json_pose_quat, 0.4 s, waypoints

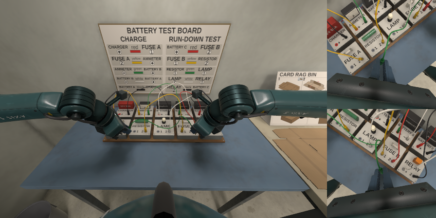R 405 -124 142, 40 18 -90, 71 -68 18, 11. L 405 146 139, 39 -24 -89, -76 -63 -16, 10. Base. Head 0 38. Camera 116 0 469, 79 0 -62, 0 -100 0
{"right": {"position": [0.405, -0.124, 0.142], "rotation": [0.001, -0.889, -0.399, -0.226], "gripper": 0.011}, "left": {"position": [0.405, 0.146, 0.139], "rotation": [0.023, 0.870, -0.432, 0.236], "gripper": 0.010}, "base": [0.000, 0.000, 0.000], "head": [0.001, 0.664]}

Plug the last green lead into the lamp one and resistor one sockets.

{"right": {"position": [0.427, -0.013, 0.124], "rotation": [0.066, -0.890, -0.298, -0.339], "gripper": 0.000}, "left": {"position": [0.427, 0.173, 0.120], "rotation": [0.086, 0.869, -0.341, 0.347], "gripper": 0.000}, "head": [0.001, 0.662]}
